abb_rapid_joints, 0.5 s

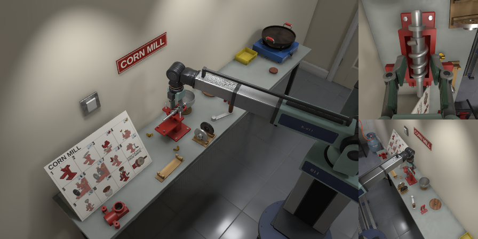R joints 77 93 156 156 0 -93 105, 226 -751 180, 0 0 -100, 3 100 0, 40. Torso joints 702. Base. Camera 1043 -34 1275, -51 -44 -74, -65 76 0
MoveAbsJ [76.8,92.7,156.1,156.1,-0.3,-92.6,105.1], vmax, fine, tool0;
g_MoveTo 40.0;
Set_torso [701.5];
Set_base [0.0,0.0,0.0];

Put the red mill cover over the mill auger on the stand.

MoveAbsJ [76.6,95.4,151.7,151.7,-0.3,-95.3,105.3], vmax, fine, tool0;
Set_base [-0.3,0.0,0.0];
